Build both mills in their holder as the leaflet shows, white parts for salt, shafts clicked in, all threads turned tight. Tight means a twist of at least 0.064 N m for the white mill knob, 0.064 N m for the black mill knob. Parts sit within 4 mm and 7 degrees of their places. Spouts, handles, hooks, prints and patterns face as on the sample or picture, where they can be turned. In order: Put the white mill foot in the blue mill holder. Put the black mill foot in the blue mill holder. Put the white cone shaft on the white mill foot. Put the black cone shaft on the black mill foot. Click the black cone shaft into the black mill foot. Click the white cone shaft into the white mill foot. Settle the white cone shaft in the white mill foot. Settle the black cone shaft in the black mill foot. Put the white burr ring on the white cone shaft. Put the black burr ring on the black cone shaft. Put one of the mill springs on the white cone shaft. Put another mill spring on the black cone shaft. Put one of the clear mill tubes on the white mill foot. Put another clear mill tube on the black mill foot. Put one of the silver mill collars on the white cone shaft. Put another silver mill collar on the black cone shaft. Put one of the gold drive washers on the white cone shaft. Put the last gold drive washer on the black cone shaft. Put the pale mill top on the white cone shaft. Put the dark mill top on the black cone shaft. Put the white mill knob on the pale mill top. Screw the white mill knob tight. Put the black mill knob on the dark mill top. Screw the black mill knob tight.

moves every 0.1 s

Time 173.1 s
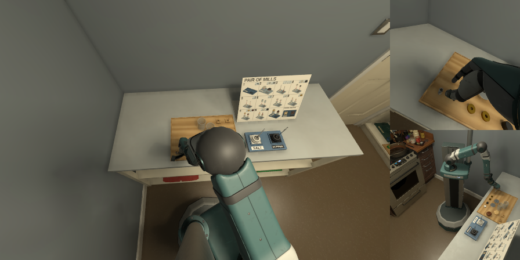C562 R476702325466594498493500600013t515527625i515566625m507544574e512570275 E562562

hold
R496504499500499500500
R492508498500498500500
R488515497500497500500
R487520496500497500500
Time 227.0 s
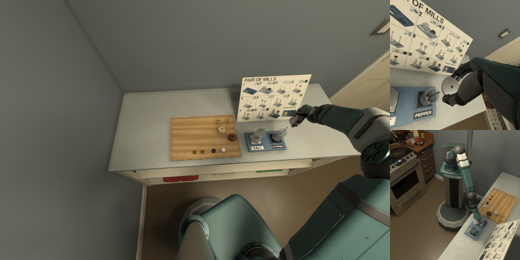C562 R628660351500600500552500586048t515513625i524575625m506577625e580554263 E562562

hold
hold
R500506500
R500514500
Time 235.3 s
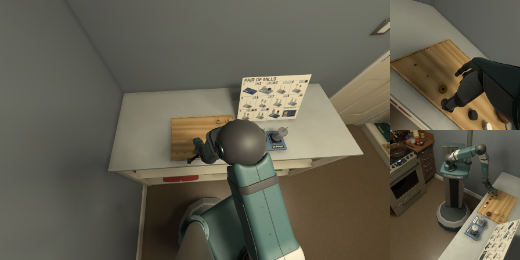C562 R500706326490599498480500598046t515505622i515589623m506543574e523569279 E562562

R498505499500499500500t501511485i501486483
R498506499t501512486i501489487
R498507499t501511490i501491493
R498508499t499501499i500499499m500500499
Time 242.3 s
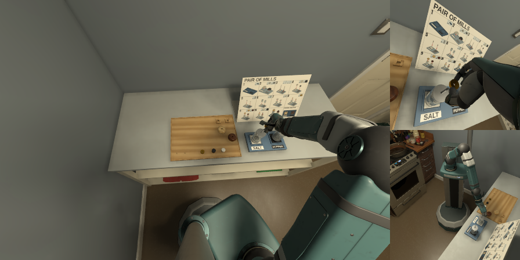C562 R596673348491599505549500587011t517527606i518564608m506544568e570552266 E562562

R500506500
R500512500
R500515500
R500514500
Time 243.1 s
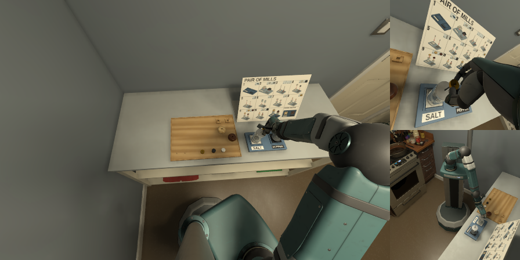C562 R596680348491599505549500587011t517527606i518564608m506544568e571557270 E562562

hold
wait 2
R500505500
R500510500
R500517500
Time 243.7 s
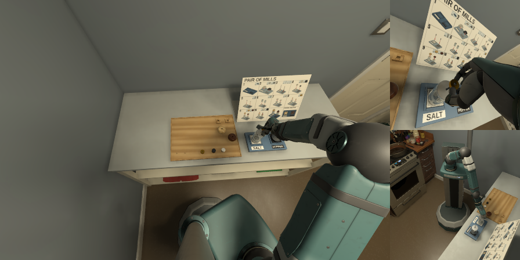C562 R596683348491599505549500587011t517527606i518564608m506544568e571558271 E562562

R500520499
R500518499
R501513500
R500508500
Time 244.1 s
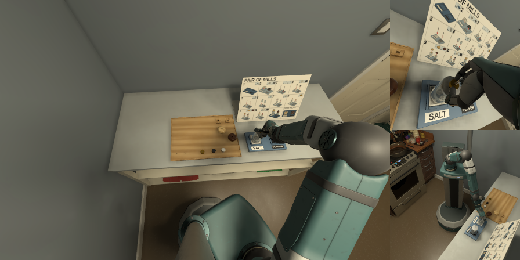C562 R596690348491599505549500587011t517527606i518564608m506544568e573563275 E562562

R500505500
R500503500
hold
hold
hold
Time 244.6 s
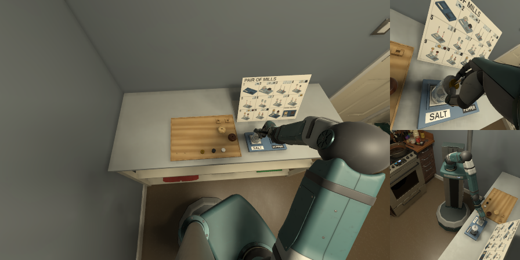C562 R596691348491599505549500587011t517527606i518564608m506544568e573564275 E562562

Rt501500500i500498499
Rt500499500i500499500
Rt500498500i500502500
Rt499496501i500505500
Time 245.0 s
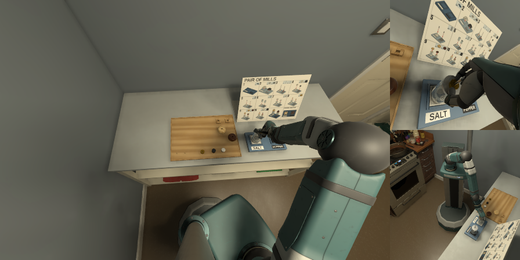C562 R596691348491599505549500587013t518526607i518565608m506544568e573564275 E562562

Rt499493500i499510499m500500502
Rt499495500m500500504
Rt500498500i499504500m500500504
Rt500501500m500500504
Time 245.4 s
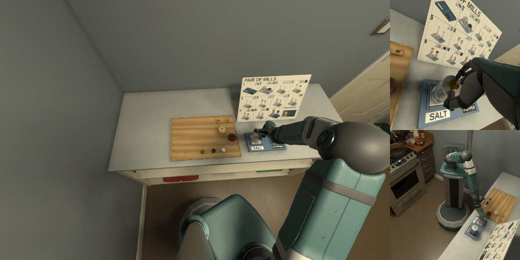C562 R596691348491599505549500587023t517521607i517573608m506543572e573564275 E562562

R500496499
R500490499
R500480500
R499469500
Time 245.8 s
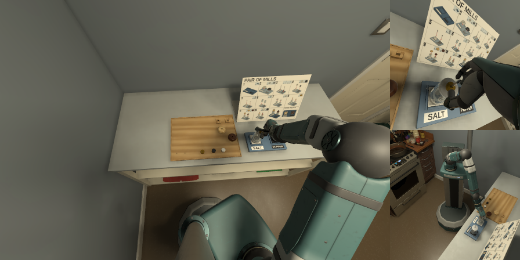C562 R596685348491599505549500587021t517521607i517572608m506543574e572561273 E562562

R489472497500498500500
R471487493500495500500
R458502491500493500500
R451512490500491500500
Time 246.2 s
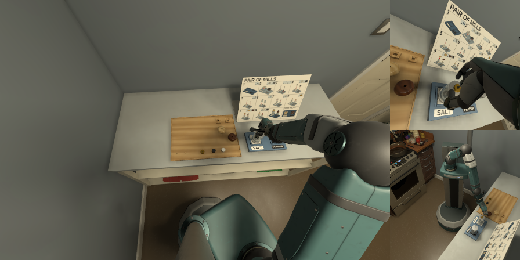C562 R583681345491599505542500591021t517521607i517572608m506543574e567554270 E562562

R449517489500491500500
R447518488500490501500
R447518489499490501500
R447518489499489500500
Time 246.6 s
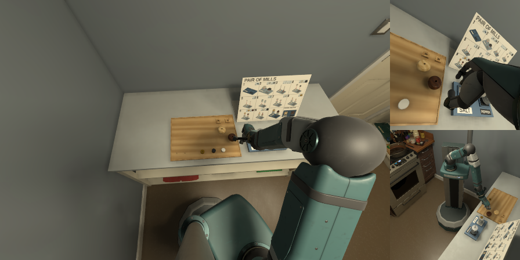C562 R562688340490599503528500596021t517521607i517572608m506543574e559556273 E562562

R447518489500489500500
R447517488500489500500
R447517488500489501500
R447518488500489501500
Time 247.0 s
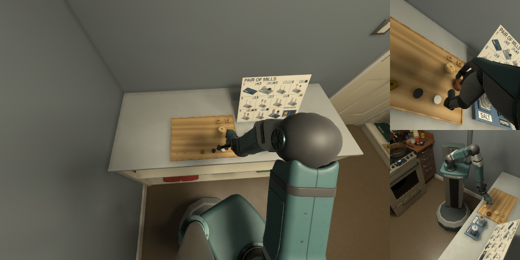C562 R541696334490599501512500599021t517521607i517572608m506543574e548559277 E562562

R447518489500488500500
R447518489500488500500
R450516489500489501500
R456514490500490501500
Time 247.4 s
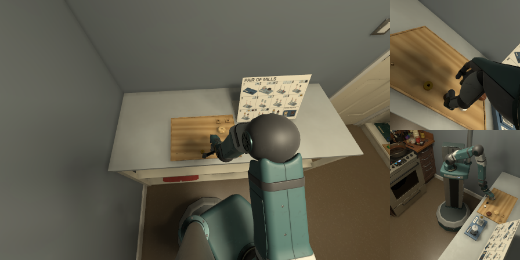C562 R521703329490599499496500600021t517521607i517572608m506543574e536565280 E562562

R467510492500492500500
R479506495500495500500
R488503497
hold
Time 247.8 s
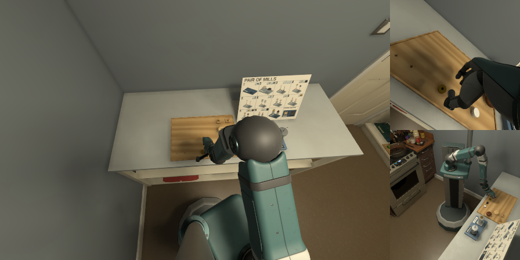C562 R513706327490599498489500599021t517521607i517572608m506543574e530568280 E562562

hold
hold
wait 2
R498506500500500500500
R496513499500499500500
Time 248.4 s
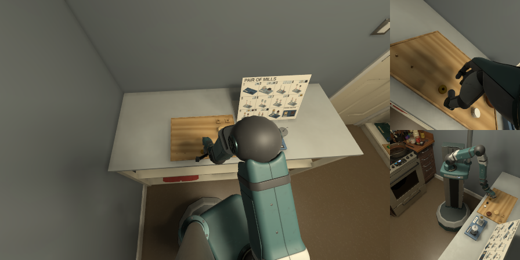C562 R512706327490599498489500599021t517521607i517572608m506543574e530568281 E562562

R495520499
R495524500501499500500
R497524500
R499521499
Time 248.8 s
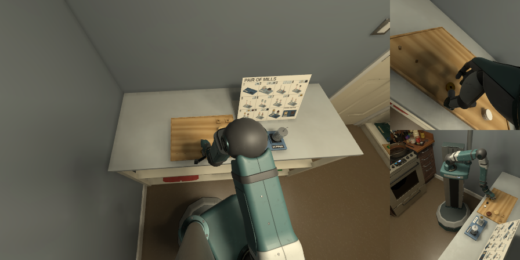C562 R511716327489599499488500599021t517522607i517572608m506543574e527577285 E562562

R500514499500500500500
R501509500
R501504500
hold
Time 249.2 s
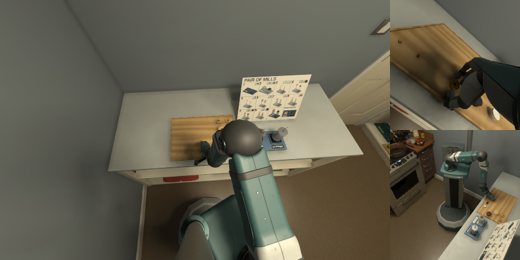C562 R511720327490599499488500599022t517521607i517572608m506543574e527581287 E562562

hold
Rt499500500
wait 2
Rt500505500i500495500
hold
Ri500495500
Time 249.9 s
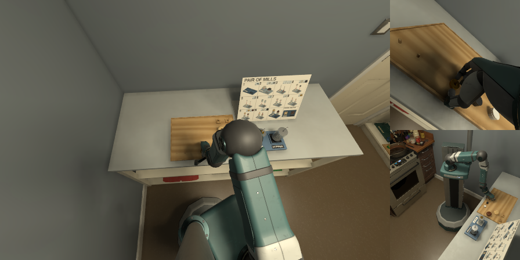C562 R511720327490599498488500599017t517524607i517568608m506543574e527581286 E562562

Ri501495500
Rt500503500i501495500
Rt500498500i501495500
Ri500497500
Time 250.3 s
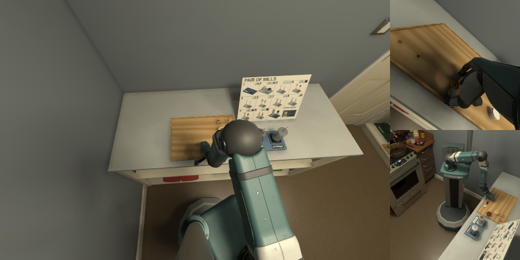C562 R511720327490599499488500599014t517525606i518564608m506543574e527581286 E562562

Rt500501499i500499499
Rt500504499i500498499m500500497
hold
R501497500t500504499i500497499m500500497
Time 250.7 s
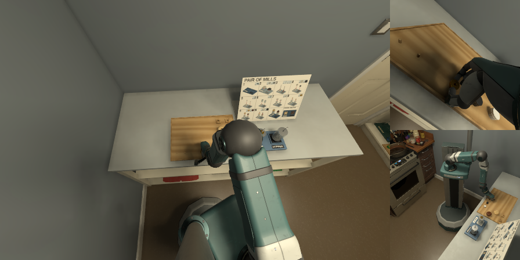C562 R511720327490599499488500599012t517527606i518564608m506543571e527581287 E562562

R502490500i500496499m500500497
R511482502500503500500m500500497
R525475504500506500500i501495498m500500497
R537473507500509500500
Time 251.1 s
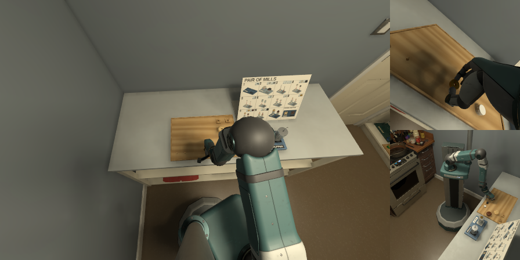C562 R517712328489599499493500600011t518528606i518564608m506544568e531575285 E562562

R546473508500511500500m500500497
R550474509500512500500
R552474509500512500500
R553474509500512500500m500501498
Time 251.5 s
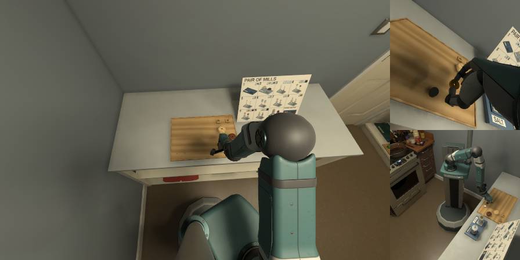C562 R537701333489599501511500599011t518528606i518564608m506544565e543565281 E562562

R553474509500511499500
R552474509500511499500
R553474509500511500500
R553474509500511500500
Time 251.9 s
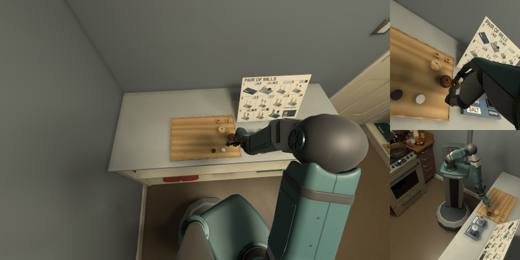C562 R559690337490599503527500596012t518528606i518564608m506545564e555557275 E562562

R553474508500511500500
R553474508500510500500
R553474509500510499500
R554477509500510500500
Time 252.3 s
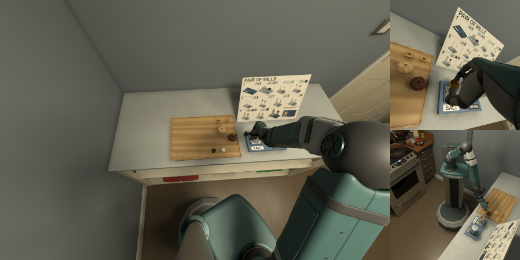C562 R580679341490599505541500591012t518528606i518564608m506545564e563552268 E562562

R555481509500510500500
R556485509500509500500
R557490509500509499500
R558495508500509500500
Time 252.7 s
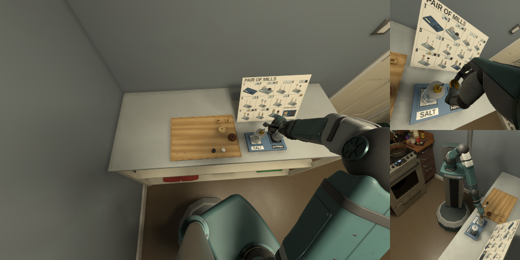C562 R603674346491599506553500585012t518528606i518564608m506545564e572553266 E562562

R558497508500509500500
R554497508500508500500
R548497507500506499500
R536498505501504499500
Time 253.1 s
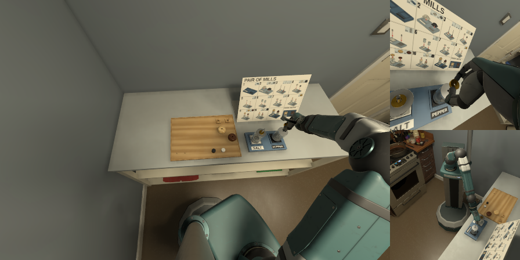C562 R624673350491599506562501578012t518528606i518564608m506545564e580558267 E562562

R522499502501503499500
R511499501
hold
hold
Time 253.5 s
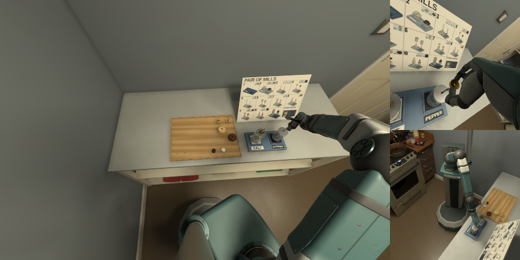C562 R628672351492599507563500577012t518528606i518564608m506545564e583560267 E562562

hold
hold
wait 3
R501506500
R501513500499500501500
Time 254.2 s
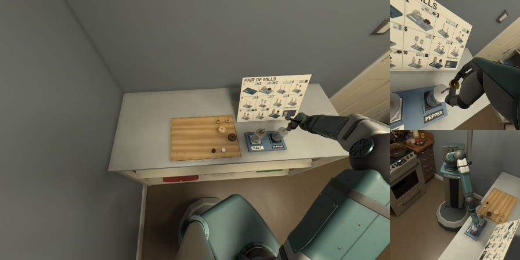C562 R628674351492599507563500577012t518528606i518564608m506545564e583561268 E562562

R501516500
R500514500
R500510500
R500507499
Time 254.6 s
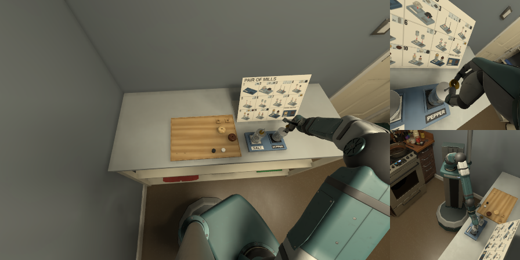C562 R628679351492599506564501577012t518528606i518564608m506545564e585564270 E562562

R500504499
Rt499501500i501495497
hold
hold
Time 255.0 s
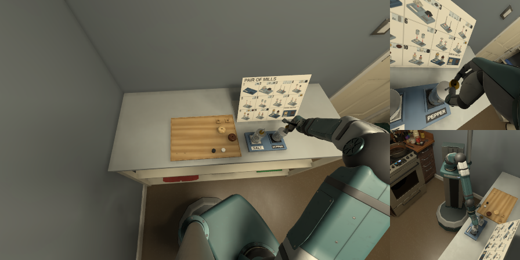C562 R628680351492599506564501577012t517527607i518564608m506545564e585565270 E562562

R500504500
R500510500t499500499i500496498m500500501
R500517500m500500502
R500521500m500499503
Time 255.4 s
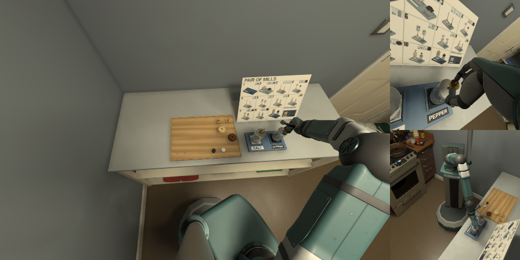C562 R628685351491599506564501577012t517527607i518564608m506544565e586567272 E562562

R500518500i501497499
R500512500
R500508500
R500506499
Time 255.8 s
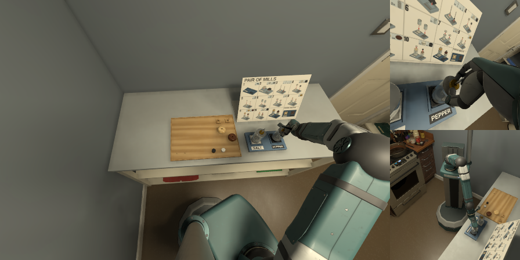C562 R628690351492599506564501577012t517527606i518564608m506544567e587571274 E562562

hold
R501501500
hold
hold
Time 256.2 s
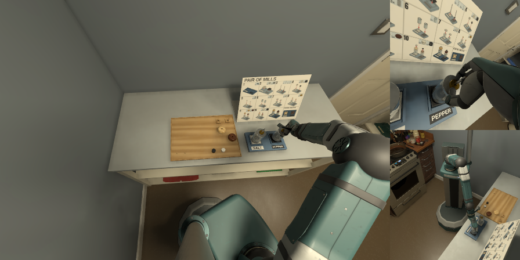C562 R628691351492599506564501577012t517527606i518564608m506544567e587572274 E562562

Rt500501500i500498499m500500501
Ri500499500
Rt500499500i500501500m500500499
Rt500496500i500503500m500500499
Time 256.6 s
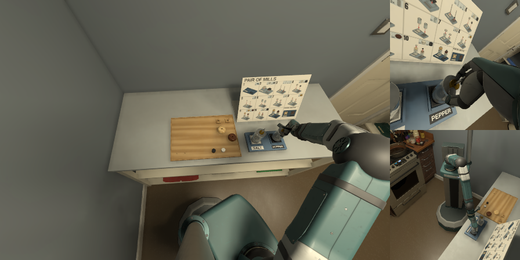C562 R628691351492599506564501577013t517526607i518565608m506544567e587572274 E562562

Rt499494500i500505500
Rt499494500i499507500m500500503
Rt500499500m500500505
Rm500500506
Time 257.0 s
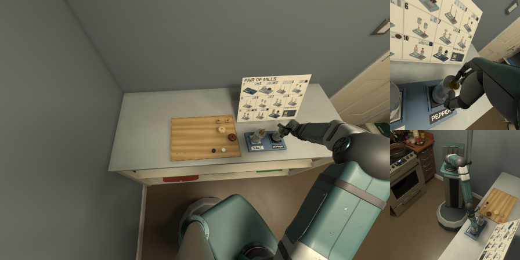C562 R628691351492599506564501577021t516521607i517571608m506543570e587572274 E562562

R500499499
R500493499i499500500m500500503
R500485500
R499475500
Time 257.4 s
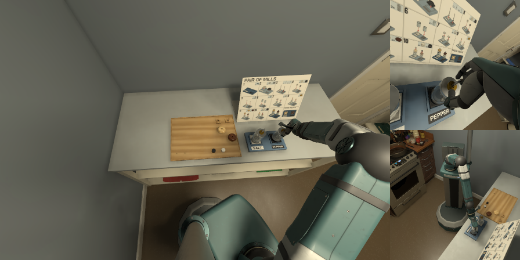C562 R628687351492599506564501577020t517522607i517572608m506543574e586570273 E562562

R495468500500499500500
R481471503500496499500
R464480507499492499500
R452489509499490499500
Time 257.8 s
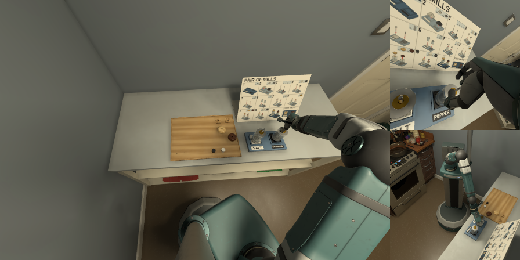C562 R618676352492600505557500582020t517522607i517572608m506543574e581561270 E562562

R447495510499488499500
R445500510499488499500
R445505510499487499500
R446511511499487498500
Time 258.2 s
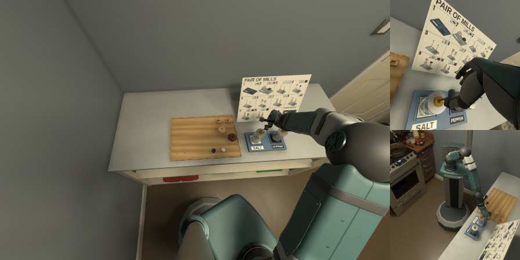C562 R596677356494600503542500591020t517522607i517572608m506543574e571558272 E562562

R447516510499488499500
R447519510499488499500
R448520509500488499500
R448521509500488499500
